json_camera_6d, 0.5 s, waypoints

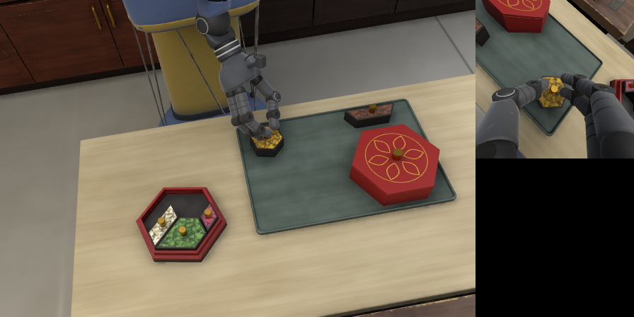R 67 -74 1056, 46 86 21, -66 49 -57, 20, tips 0 -22 176, 15 20 178, -15 21 178. Camera 1693, -7 -58 -81
{"arm": {"position": [0.067, -0.074, 1.056], "rotation": [0.594, -0.127, -0.795, -0.659, 0.489, -0.571], "gripper": 0.020, "thumb": [0.000, -0.022, 0.176], "index": [0.015, 0.020, 0.178], "middle": [-0.015, 0.021, 0.178]}}

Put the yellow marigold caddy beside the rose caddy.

{"arm": {"position": [0.069, -0.068, 1.065], "rotation": [0.594, -0.123, -0.795, -0.664, 0.483, -0.571], "gripper": 0.020, "thumb": [0.000, -0.022, 0.176], "index": [0.015, 0.020, 0.178], "middle": [-0.015, 0.021, 0.178]}}
